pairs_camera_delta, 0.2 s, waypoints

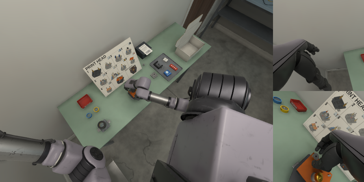R -50 -6 890, 1 38 93, -88 -44 19, 28, tips 15 25 124, 22 69 125, 5 68 125, -11 41 65, -27 38 58. L -465 162 382, 0 38 93, 92 37 -15, 96, tips 15 12 123, 26 -105 124, 5 -106 125, -16 -106 122, -40 -102 103. Base. Head -66 68. Camera 1764, 0 -38 -93

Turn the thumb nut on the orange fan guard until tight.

R: position x=+0 y=+0 z=-1 rotation rx=-0.5 ry=-9.9 rz=-23.0 grip=+1 thumb thumb_x=+0 thumb_y=+0 thumb_z=+0 index index_x=+0 index_y=+0 index_z=+0 middle middle_x=+0 middle_y=+0 middle_z=+0 ring ring_x=+0 ring_y=+0 ring_z=+1 little little_x=+0 little_y=-1 little_z=+1 | L: position x=+0 y=+0 z=+0 | base forward=+0 left=+0 turn_left=+0.0 | head pan=+0.2 tilt=+0.0
